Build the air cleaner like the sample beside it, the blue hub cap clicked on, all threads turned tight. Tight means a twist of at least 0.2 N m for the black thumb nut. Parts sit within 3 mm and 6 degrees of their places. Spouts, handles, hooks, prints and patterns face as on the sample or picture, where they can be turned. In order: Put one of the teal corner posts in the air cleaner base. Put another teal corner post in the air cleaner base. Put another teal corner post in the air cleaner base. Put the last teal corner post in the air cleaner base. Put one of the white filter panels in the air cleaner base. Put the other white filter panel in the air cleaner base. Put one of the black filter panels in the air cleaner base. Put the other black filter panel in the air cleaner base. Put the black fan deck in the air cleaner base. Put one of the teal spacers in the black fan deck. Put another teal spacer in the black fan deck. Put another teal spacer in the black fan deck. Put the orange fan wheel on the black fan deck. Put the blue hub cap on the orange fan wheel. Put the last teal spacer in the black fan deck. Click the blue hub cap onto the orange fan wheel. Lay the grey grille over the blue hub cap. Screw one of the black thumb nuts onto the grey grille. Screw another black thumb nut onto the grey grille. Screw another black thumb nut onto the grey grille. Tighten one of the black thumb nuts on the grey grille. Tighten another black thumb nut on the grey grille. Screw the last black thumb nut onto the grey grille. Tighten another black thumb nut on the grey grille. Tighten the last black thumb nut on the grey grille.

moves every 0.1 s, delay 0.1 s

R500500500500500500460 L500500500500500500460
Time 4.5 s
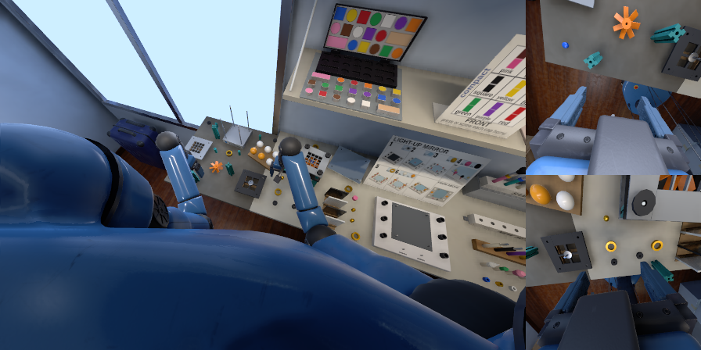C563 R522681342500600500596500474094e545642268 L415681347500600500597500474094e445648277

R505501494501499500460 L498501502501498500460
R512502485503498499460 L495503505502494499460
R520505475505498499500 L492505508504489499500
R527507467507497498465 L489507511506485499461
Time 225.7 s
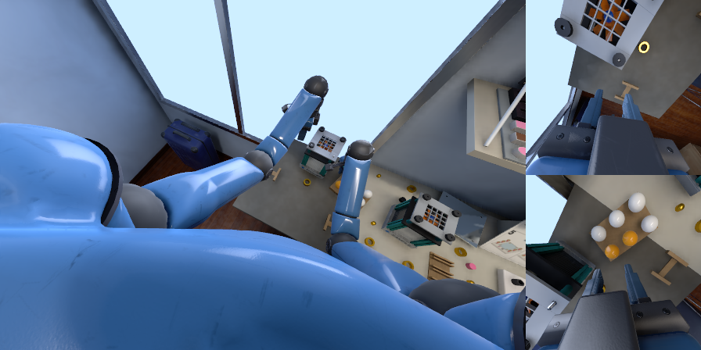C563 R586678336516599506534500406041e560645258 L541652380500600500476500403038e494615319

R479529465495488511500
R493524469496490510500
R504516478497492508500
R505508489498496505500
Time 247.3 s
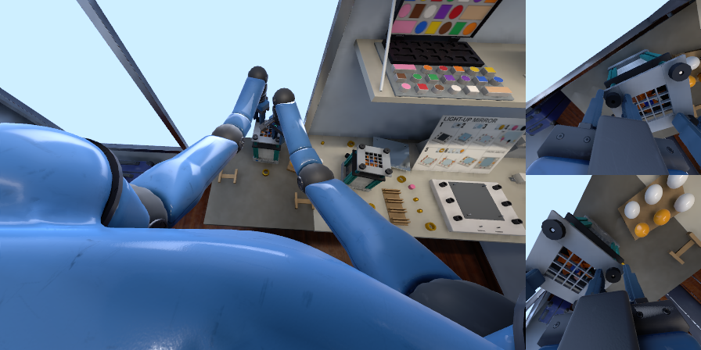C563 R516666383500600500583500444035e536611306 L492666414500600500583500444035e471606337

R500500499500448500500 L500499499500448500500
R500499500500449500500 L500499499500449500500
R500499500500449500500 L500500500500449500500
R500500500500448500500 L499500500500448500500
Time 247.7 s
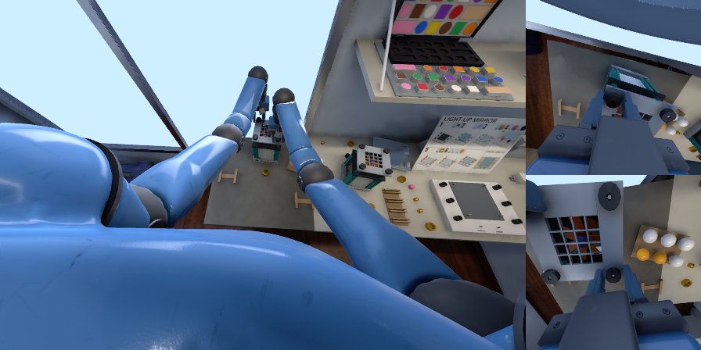C563 R516666383500600500598500520035e536611306 L492666414499600500598501519035e471606337

R500500499500448500500 L499500500500448500500
R500499500500448500500 L500500499501448500500
R500499500500448500500 L500499500501448500500
R500500499500448500500 L500499499500448500500
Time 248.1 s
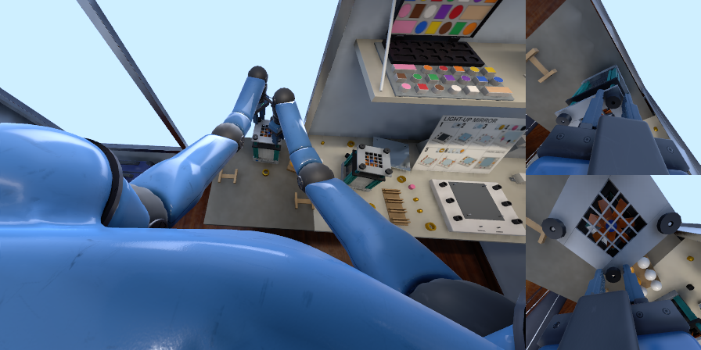C563 R516666383500600500555500583035e536611306 L492666414500600500555500583035e471606337

R500500499500448500500 L500499500500448500500
R500500500500452501500 L500500500500452500500
R500499500500471501500 L500500500500471500500
R500499500501490500500 L500500500501490500500
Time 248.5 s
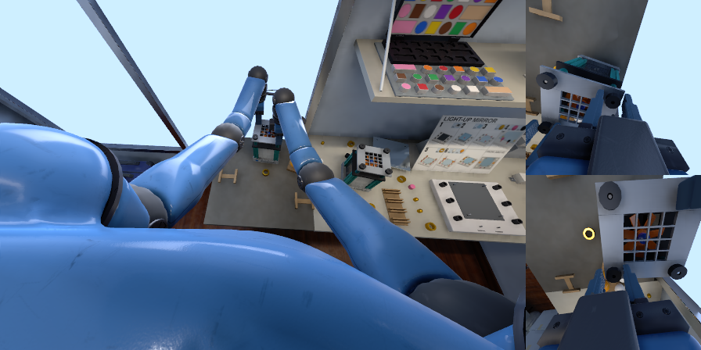C563 R516666383499600499486501599035e536611306 L492666414500600500486500599035e471606337

hold
R500500499500500500483 L500499499500500500483
hold
hold
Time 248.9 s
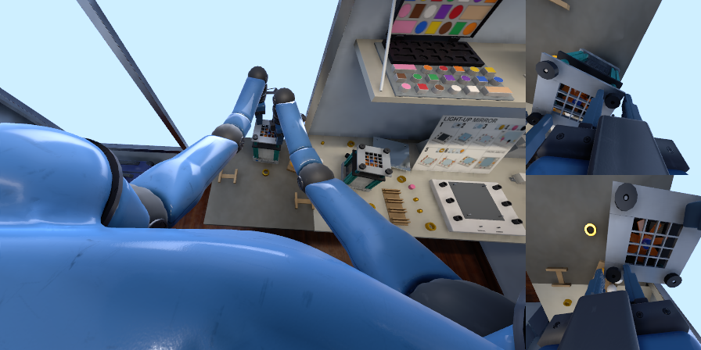C563 R516666383499600500482500598035e536611306 L492666414500600500482500598035e471606337

hold
hold
L500500500
hold
hold
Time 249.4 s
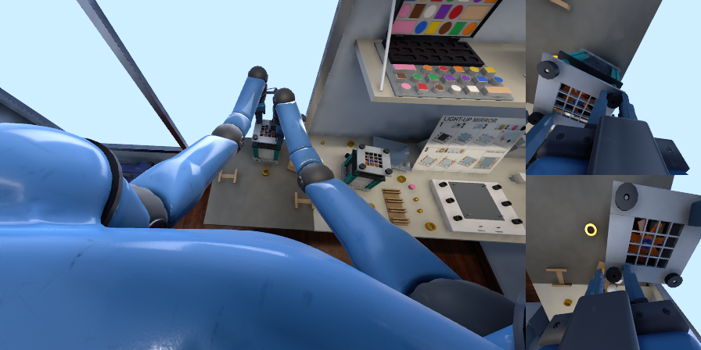C563 R516666383499600500482500598035e536611306 L492666414500600500482500598024e471606337

hold
hold
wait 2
R500500500500522500500 L500500500500522500500
R500500500500544500500 L500500500500544500500
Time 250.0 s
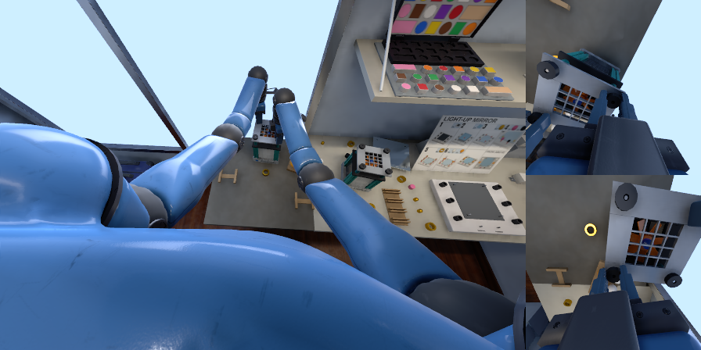C563 R516666383499600500487500599024e536611306 L492666414500600500487500599024e471606337

R500500500500551500500 L500500500500551500500
R500500500499552500500 L500500500500552500500
R500500500499552500500 L500500499499552500500
R500500500499552500500 L500500499499552500500
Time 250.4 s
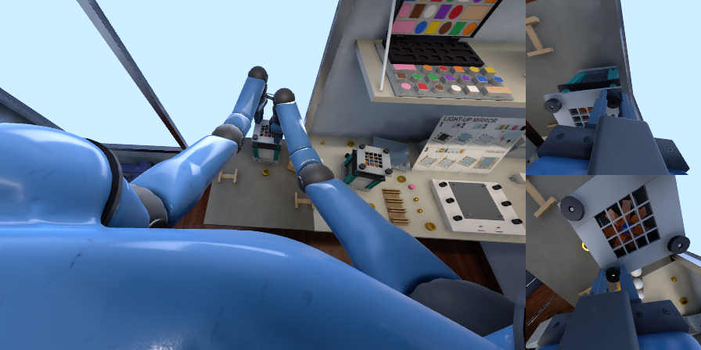C563 R516666383499600500560500580024e536611306 L492666415500600501560500580024e471606337

R500500500499552500500 L500500499499552500500
R500500500500551500500 L500500499499551500500
R500500500500551500500 L500500499499551500500
R500500500500552500500 L499500499500552500500
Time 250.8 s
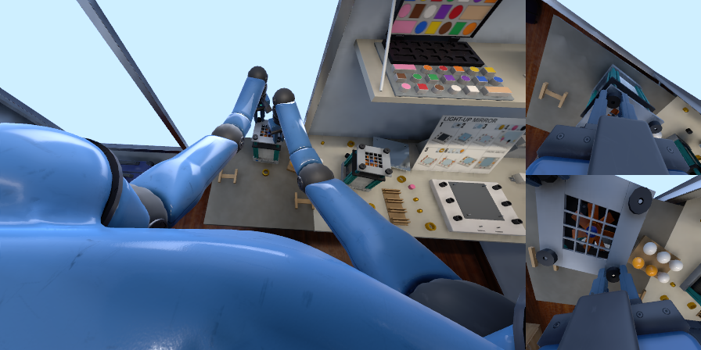C563 R516666383500600500599500514024e536611306 L492666415500600500599500514024e471606337

R500500500499552500500 L499500499500552500500
R500500500499552500500 L499500499500552501500
R501500500500552500500 L499500499500552501500
R501500500500552500500 L499500499500552501500
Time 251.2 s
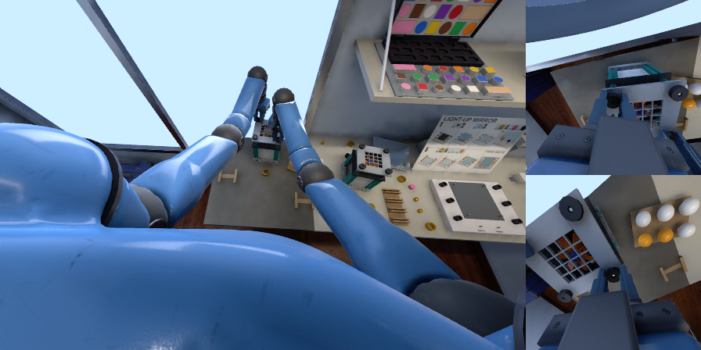C563 R516666383499600500580500440024e536611306 L492666414500600500580500440024e471607337

R501500500500552500500 L499500499500552501500
R501500500500552500500 L499500499500552501500
R501500500500552500500 L498500499500551501500
R501500500499552500500 L498500500500551501500
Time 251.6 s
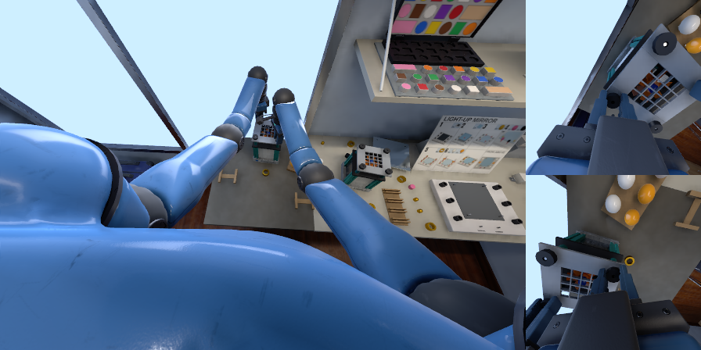C563 R516666383499600500514500401024e536611306 L493666414501600500513500401024e471606337

R501500500499552500500 L498500500500552501500
R501500500499548499511 L498500500500549501511
R501500500499530499500 L498500500500530501500
R501500499500511500500
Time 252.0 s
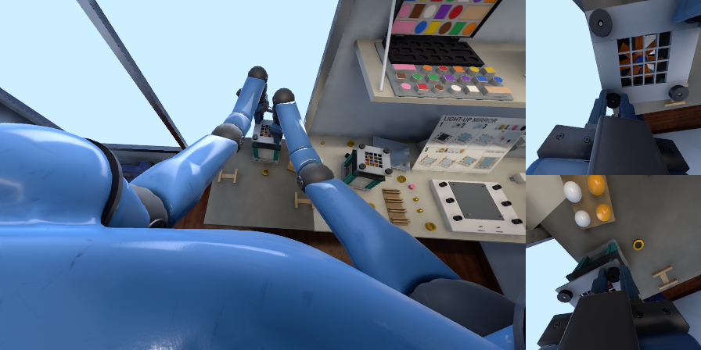C563 R516666383500600500445500417024e536611306 L493666414500600500444500417024e471606337

hold
hold
R499499500 L500500500500500500500
hold
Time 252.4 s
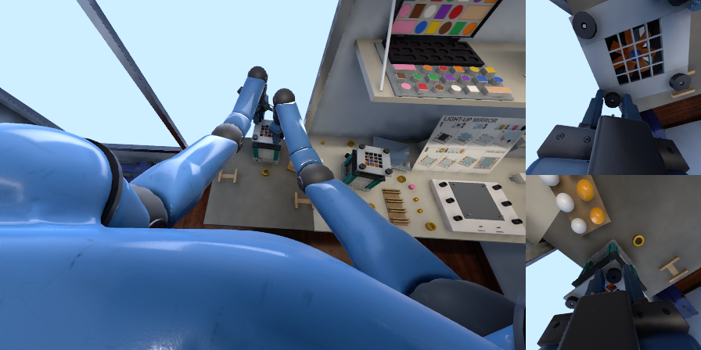C563 R516666383499600500441500419035e536611306 L492666414500600500441500419035e471606337

L500499500
hold
hold
R500500500500478500500 L500499500501478500500
R500500500500456500500 L500499500501456500500
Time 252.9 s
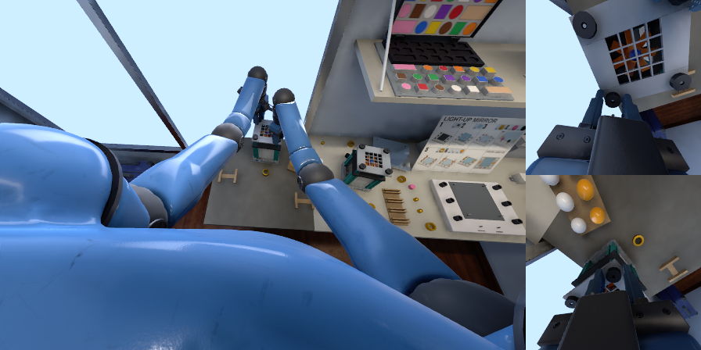C563 R516666383499600500445500416035e536611306 L492666414500600500445500417035e471606337

R500499500500449500500 L500500499500449500500
R500499500500448500500 L500500499500449500500
R500500499500448500500 L500500500500448500500
R500500499500449500500 L500500500500448500500
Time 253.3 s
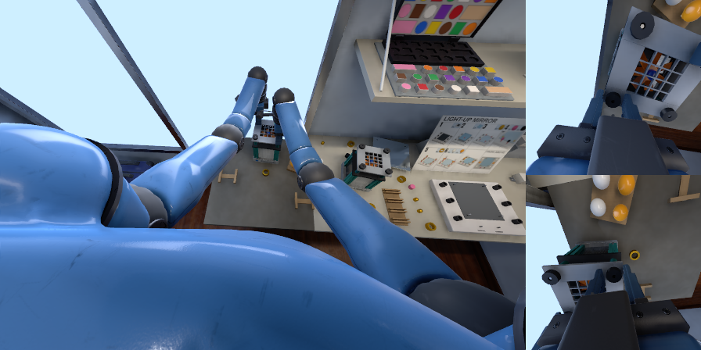C563 R516666383500600500519500402035e536611306 L492666414500600500519500402035e471607337

R500500500500448500500 L500499500500448500500
R500499500500448500500 L500499500500448500500
R500499500500448501500 L500499500500448500500
R500500499500448501500 L500500500500449500500
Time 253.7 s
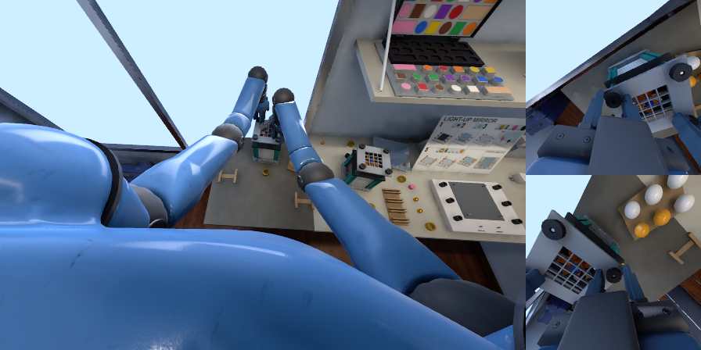C563 R516666383500600500583500444035e536610306 L492666414500600500583500444035e471606337

R500500499501448500500 L500500499500448500500
R500500500501449500500 L500499499500448500500
R500499500500449500500 L500499499500448500500
R500499500500448500500 L500500500501448500500
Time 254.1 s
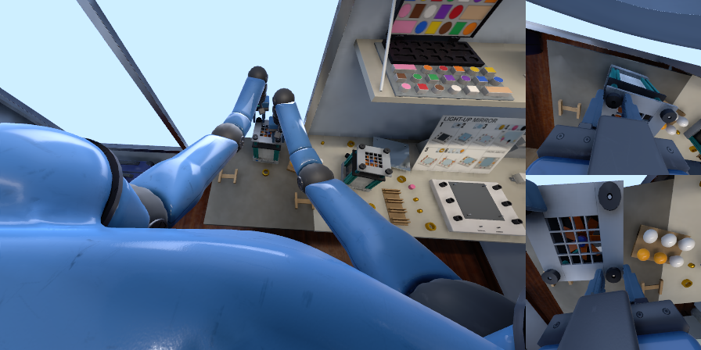C563 R516666383499600500598501520035e536611306 L492666414500600500598500520035e471606337

R500500500500448500500 L500500500501449500500
R500500499500448500500 L500500500500449500500
R500499499500448500500 L500499500500448500500
R500500500500449500500 L500499500500448500500
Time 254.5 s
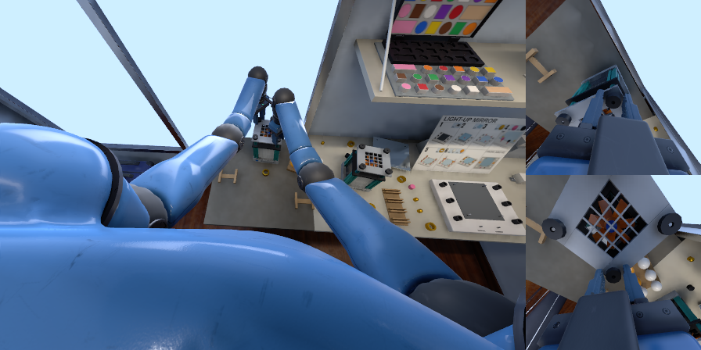C563 R516666383500600499555501584035e536611306 L492666414500600500555500583035e471606337

R500500500501449500500 L500500499500448500500
R500499500501452500500 L500500500501452500500
R500499499500470500500 L500500500501470500500
R500499499500489500500 L500499499500490500500
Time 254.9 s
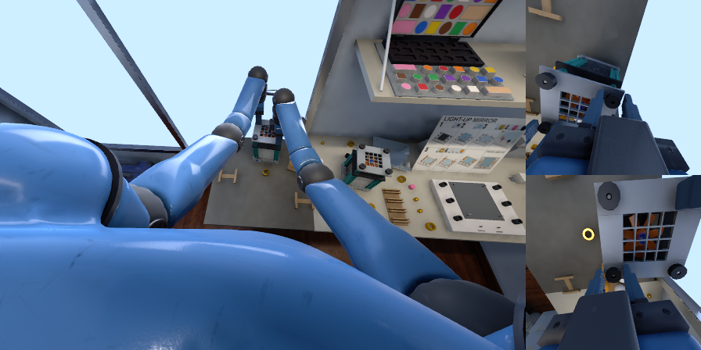C563 R516666383500600500486500599035e536611306 L492666414500600500486500599035e471606337

R500500500
R500500500500500500483 L500500500500500500483
L500500500
hold
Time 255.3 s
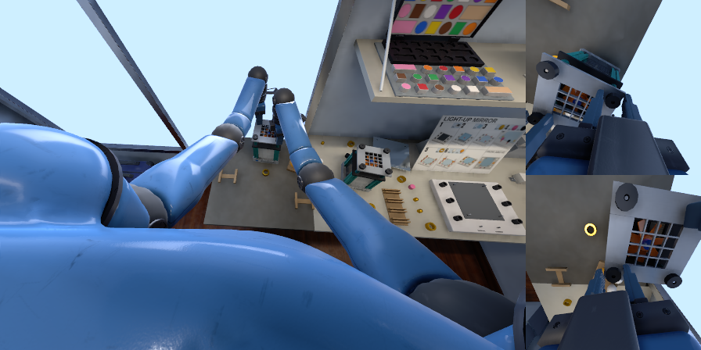C563 R516666383500600500482500598035e536611306 L492666414500600500482500598035e471606337

hold
hold
hold
hold
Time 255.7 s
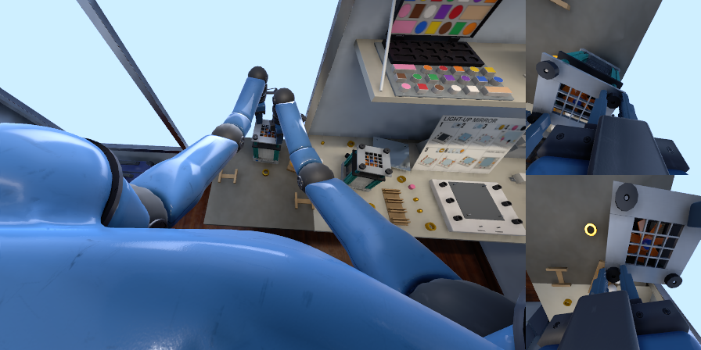C563 R516666383500600500482500598024e536611306 L492666414500600500482500598024e471606337

hold
R500500500500522500500 L500499500500522500500
R500500500500544500500 L500499500500544500500
R500500500500552500500 L500500500500551500500
R500500500500552500500 L500500500500551500500
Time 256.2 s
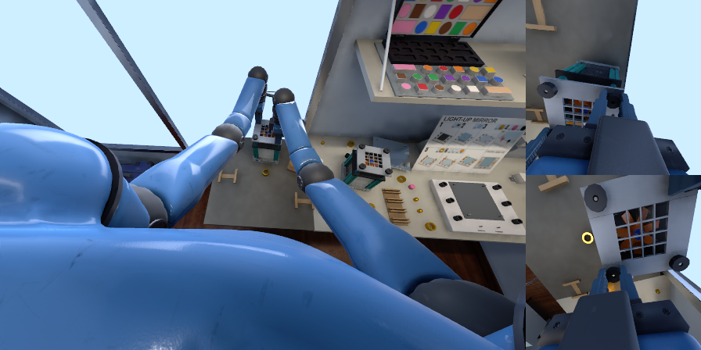C563 R516666383500600500534500594024e536611306 L492666414500600500534500594024e471606337

R500500500500552500500 L500500500500552500500
R500500500500552500500 L500500500500552500500
R500500500499551500500 L500500500500552500500
R500500500499552500500 L500500500500552500500
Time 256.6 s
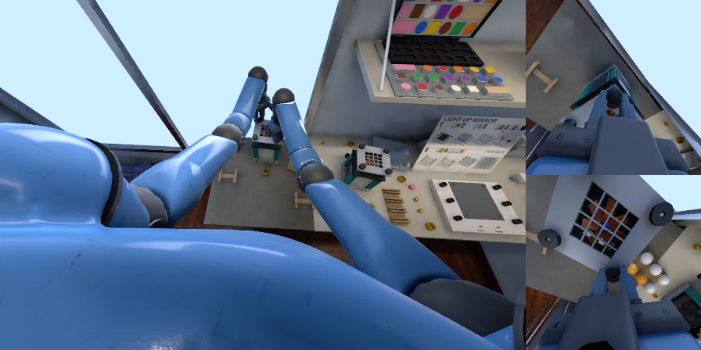C563 R516666383500600500590500543024e536611306 L492666415500600500591500542024e471606337

R500500500500552500500 L499500500500552500500
R500500500500551500500 L499500500500552500500
R500500500500552500500 L499500499500552500500
R500500500500552500500 L499500500500551500500
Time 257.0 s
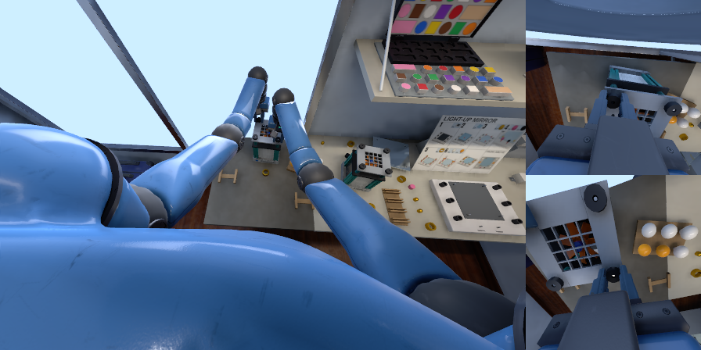C563 R516666383500600500594500466024e536611306 L492666414500600501594500465024e471607337

R501500500500552500500 L499500500499551500500
R501500500500552500500 L499500500500552500500
R501500500500552500500 L499500500500552500500
R501500500500552500500 L499500500500552500500
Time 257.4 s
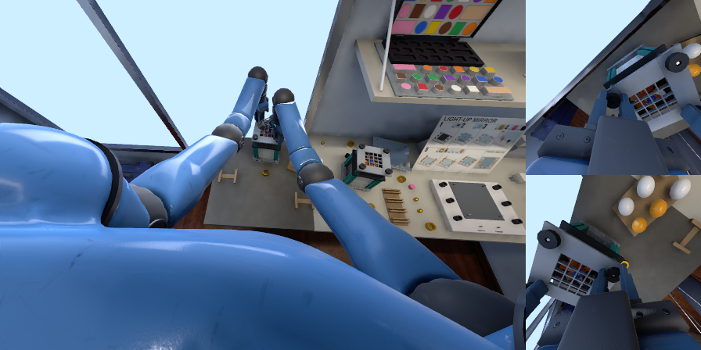C563 R516666383500600500542500409024e536611306 L493666414500600500542500409024e471606337

R501500500499552500500 L499500500500552500500
R501500500499552500500 L499500500500552501500
R501500500500552500500 L499500500500551501500
R501500500500548500511 L499500500500548500511
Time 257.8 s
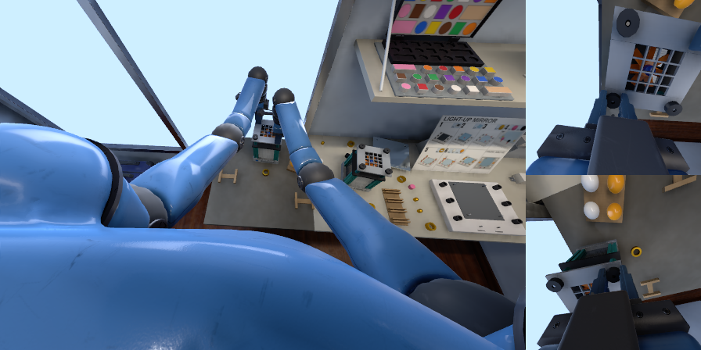C563 R516666383499600500465500406024e536611306 L493666414500600500465500406024e471606337

R501500500500530500500 L499500500500530500500
L499499500500510500500
hold
R500500499500500500500
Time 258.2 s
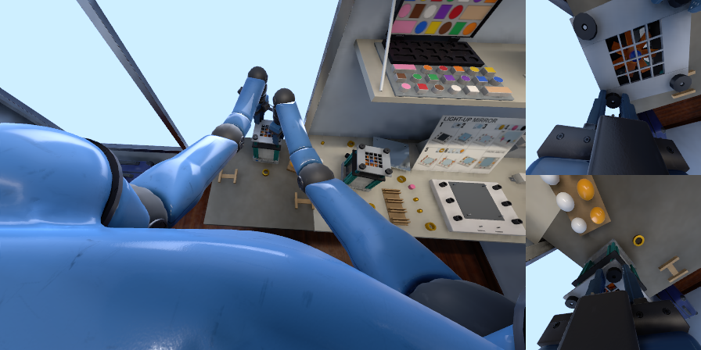C563 R516666383499600500442500419035e536611306 L492666414500600500441500419035e471606337

L500500500
hold
hold
R500499500500478500500 L500499500500479500500
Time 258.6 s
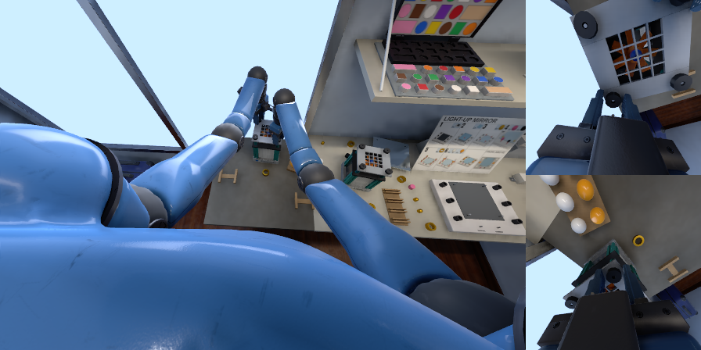C563 R516666383499600500441500419035e536611306 L492666414500600500442500419035e471606337

R500499500500456500500 L500500500500457500500
R500500500500449500500 L500500499500449500500
R499500500500449500500 L500500499500448500500
R499499500500448500500 L500499500500448500500
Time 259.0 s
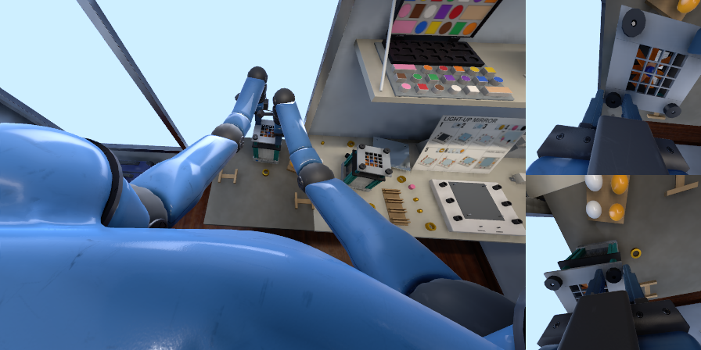C563 R516666383499600500509500400035e536611306 L492666414500600500509500400035e471606337

R500499499500448500500 L500499500500448500500
R500500499500448500500 L500499500500448500500
R500500500500448500500 L500500499500448500500
R500500500501448500500 L500500499500449500500
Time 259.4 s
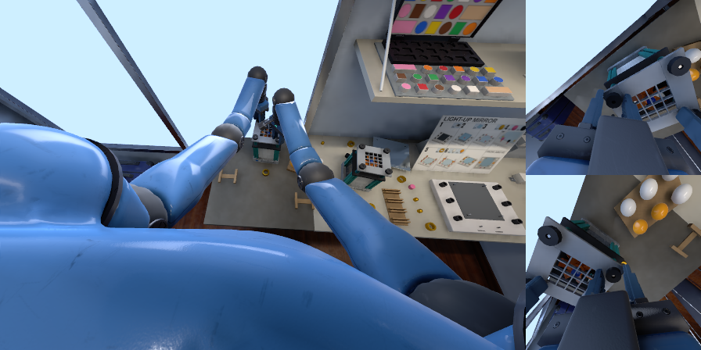C563 R516666383500600499577500436035e536610306 L492666414500600500577500436035e471606337

R500500499501448501500 L500500500500448500500
R500500499500449500500 L500499500500448500500
R500499500500449500500 L500499500500449500500
R500499500500448500500 L500500500500449500500
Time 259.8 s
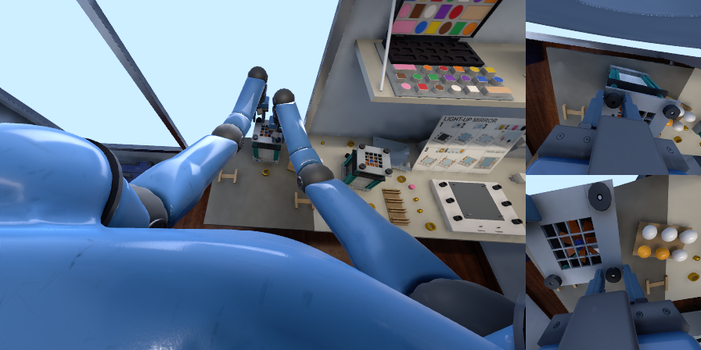C563 R516666383499600500600501510035e536611306 L492666414500600500600500510035e471606337

R500499500500448500500 L500500500500448500500
R500500500500448500500 L500499499500448500500
R500500500500449500500 L500499499500448500500
R500499499500448500500 L500500499500448500500
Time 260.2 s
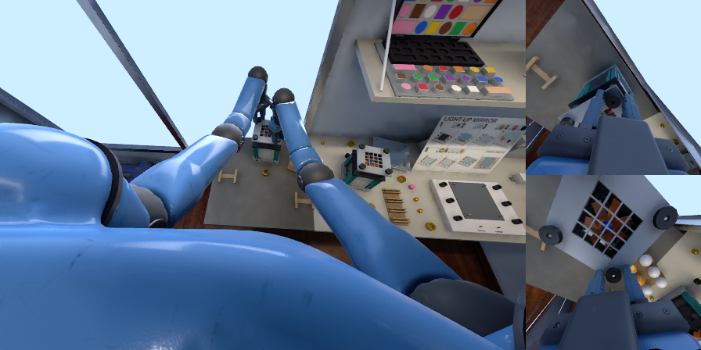C563 R516666383500600499563501578035e536611306 L492666414500600500563500578035e471606337

R500499499501448500500 L500500500500449500500
R500500500501448500500 L500500500500448500500
R500500500500452500500 L499499500501452500500
R500500500500470500500 L499499500500470500500
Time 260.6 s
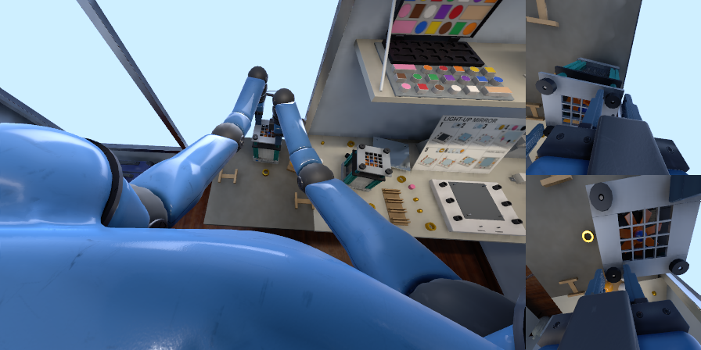C563 R516666383500600500491500600035e536611306 L492666414500600500492500600035e471606337

L500500500
R500499499500499500500
R500499499500500500483 L500500499501500500483
hold
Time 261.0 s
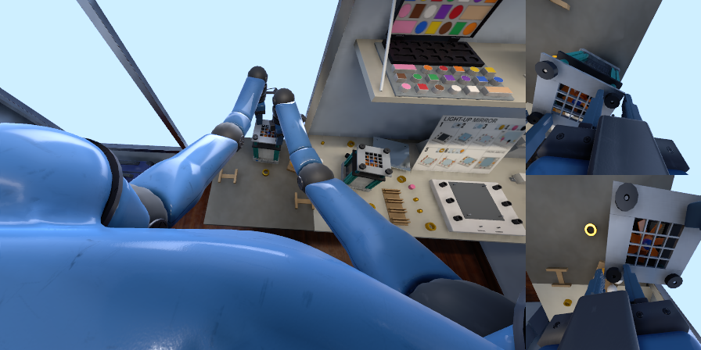C563 R516666383500600500482500598035e536611306 L492666414500600500482500598035e471606337

hold
hold
hold
hold
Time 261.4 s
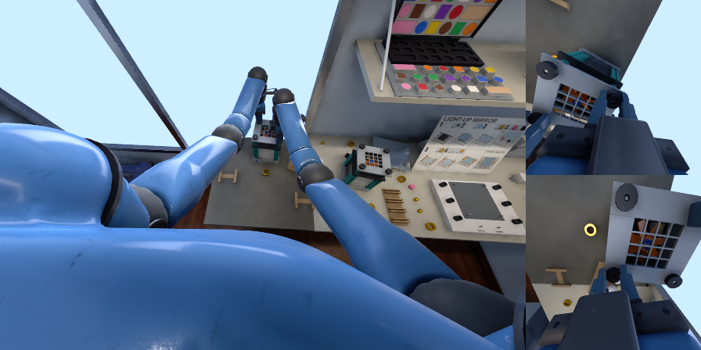C563 R516666383500600500482500598024e536611306 L492666414500600500482500598024e471607337

hold
hold
R500500500500522500500 L500500500500522500500
R500500500499544500500 L500500500500544500500
R500500500499551500500 L500500500500551500500
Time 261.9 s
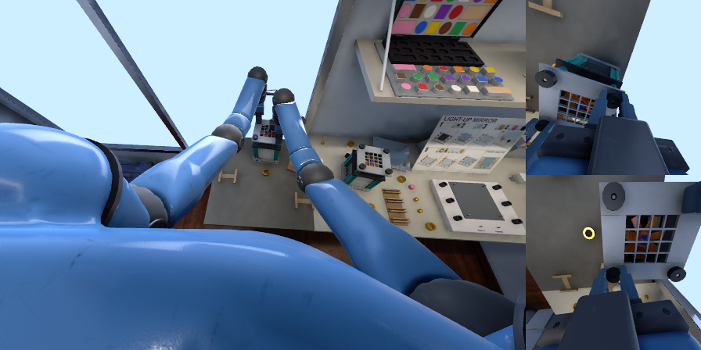C563 R516666383500600500515500599024e536611306 L492666414500600500515500599024e471606337

R500500500500552500500 L500500500500551500500
R500500500500552500500 L500500500500552500500
R500500500499552500500 L500500500500552500500
R500500500499551500500 L500500499500552500500
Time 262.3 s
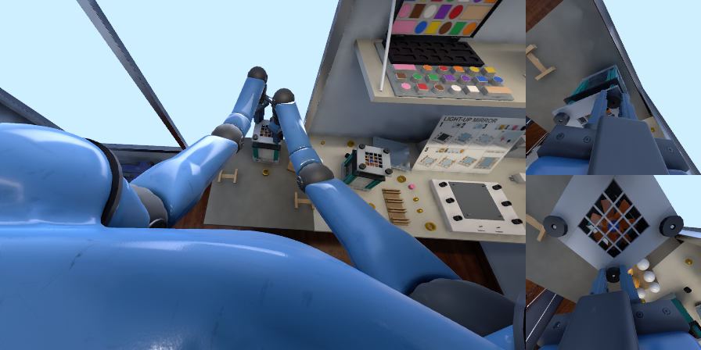C563 R516666383500600500581500559024e536611306 L492666415500600500581500559024e471606337

R500500500500551500500 L500500499500552500500
R500500500500552500500 L500500499500551501500
R500500500500552500500 L499500499500551501500
R500500500500552500500 L499500499500552500500
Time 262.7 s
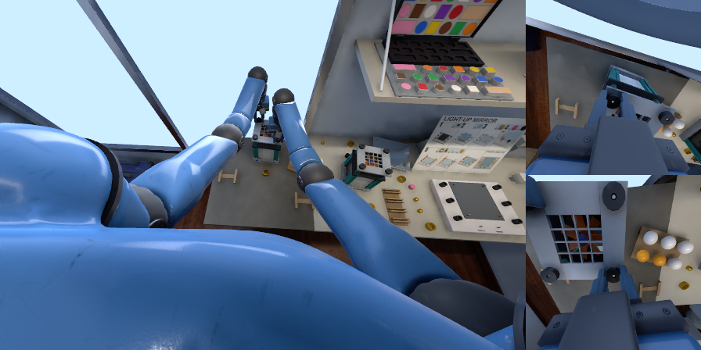C563 R516666383500600500599500485024e536611306 L492666415500600500599500485024e471606337

R500500500500552500500 L499500499499552500500
R500500500500552500500 L499500499499552501500
R500500500500552500500 L499500499500552500500
R500500500500551500500 L498500499500552500500
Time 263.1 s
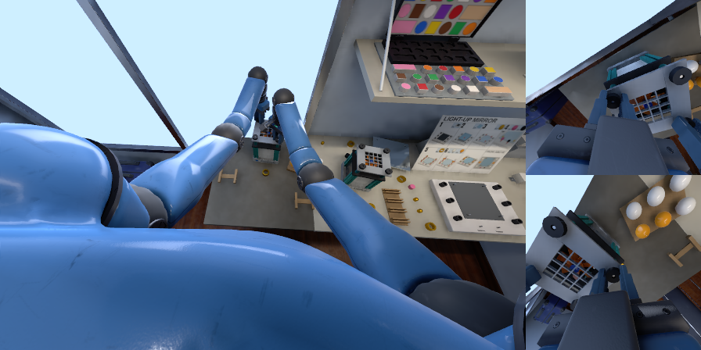C563 R516666383500600500559500419024e536611306 L493666414500600500559500419024e471606337

R500500500500552500500 L498500500500552501500
R500500500500552500500 L498500500500551501500
R500500500500552500500 L498500500500551500500
R500500500500552500500 L498500500500552500500
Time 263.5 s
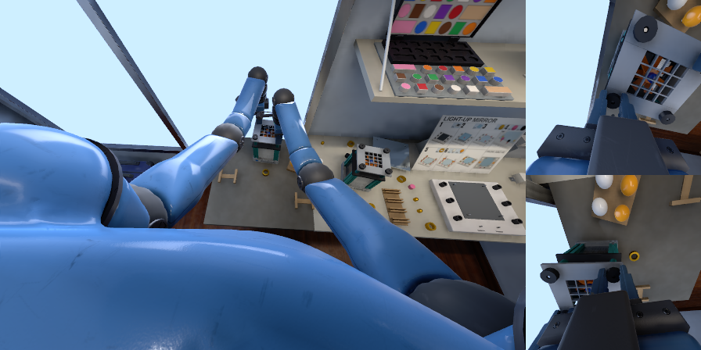C563 R516666383500600500484500401024e536611306 L493666414500600500484500401024e471606337

R500500500500548500511 L498500500500548500511
R500500500500530500500 L498499501500530501500
hold
hold
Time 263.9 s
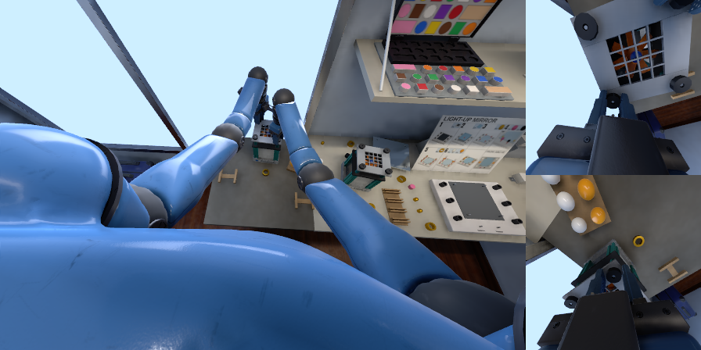C563 R516666383500600500441500419035e536611306 L492666415500600500441500419035e471606337

L499500499500500500500
L500500499
R500499499
hold
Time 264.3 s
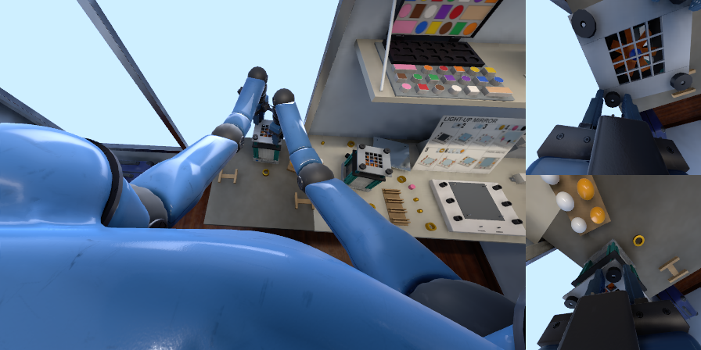C563 R516666383500600500442500419035e536611306 L492666414500600500441500419035e471606337

hold
R500500500500478500500 L500500500500478500500
R500500500500456500500 L500500500500456500500
R500499500500449500500 L500499500500449500500
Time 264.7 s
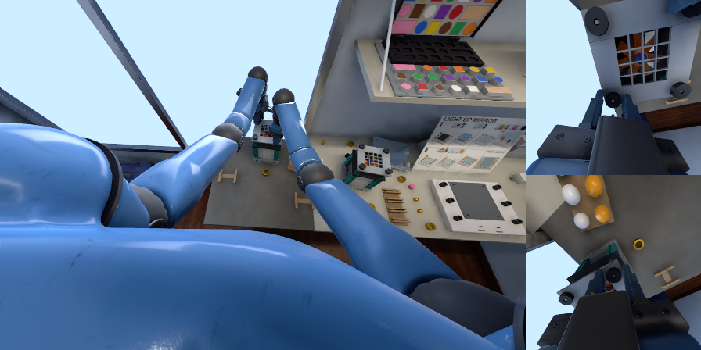C563 R516666383500600500471500404035e536611306 L492666414500600500470500404035e471606337

R500499499500449500500 L500499499500449500500
R500500499500449500500 L500500499500448500500
R500500499500448500500 L500500499500448500500
R500499500500448500500 L500499500501448500500
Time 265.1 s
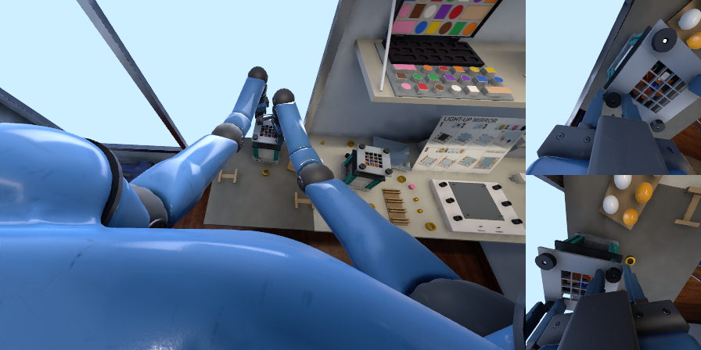C563 R516666383500600500547500412035e536611306 L492666414500600500547500412035e471606337

R500500500500448500500 L500500500500448500500
R500500500500448500500 L500500500500448500500
R500500499500448500500 L500499500500448500500
R500499499500449501500 L501500499500449500500
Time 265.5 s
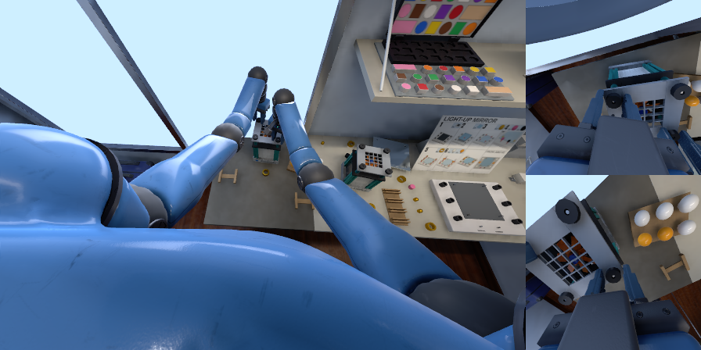C563 R516666383500600500596500471035e536611306 L492666414500600500596500471035e471606337

R500499499500449501500 L500499499500449500500
R500500500500448500500 L500499500500448500500
R500500500500448500500 L500500500500448500500
R500499500501448500500 L500500500500448500500
